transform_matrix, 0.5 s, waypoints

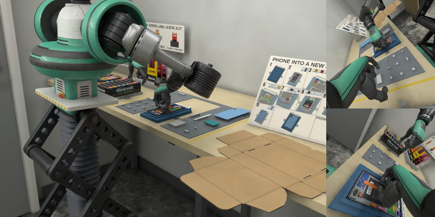R 385 29 19, 1 8 -100, 5 100 8, 2, tips 18 34 105, 18 60 106, 7 44 74, -10 40 66, -22 39 59. L 409 246 98, 1 0 -100, -18 98 0, 40, tips 15 -10 115, 15 -85 116, 7 -44 74, -9 -40 65, -21 -39 59. Base. Camera -533 -1125 522, 59 74 -32, 78 -63 -1
right matrix: -0.999 0.052 0.010 0.385 0.052 0.996 0.076 0.029 -0.006 0.076 -0.997 0.019; gripper: 0.002; thumb: 0.018 0.034 0.105; index: 0.018 0.060 0.106; middle: 0.007 0.044 0.074; ring: -0.010 0.040 0.066; little: -0.022 0.039 0.059
left matrix: -0.984 -0.179 0.008 0.409 -0.179 0.984 0.003 0.246 -0.009 0.001 -1.000 0.098; gripper: 0.040; thumb: 0.015 -0.010 0.115; index: 0.015 -0.085 0.116; middle: 0.007 -0.044 0.074; ring: -0.009 -0.040 0.065; little: -0.021 -0.039 0.059
base: 0.000 0.000 0.000

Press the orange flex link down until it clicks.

right matrix: -0.999 0.050 0.004 0.405 0.050 0.997 0.053 0.001 -0.002 0.053 -0.999 0.044; gripper: 0.003; thumb: 0.017 0.033 0.109; index: 0.017 0.060 0.109; middle: 0.007 0.044 0.075; ring: -0.010 0.041 0.066; little: -0.021 0.039 0.059
left matrix: -0.984 -0.179 0.007 0.410 -0.179 0.984 0.002 0.247 -0.007 0.001 -1.000 0.097; thumb: 0.015 -0.009 0.115
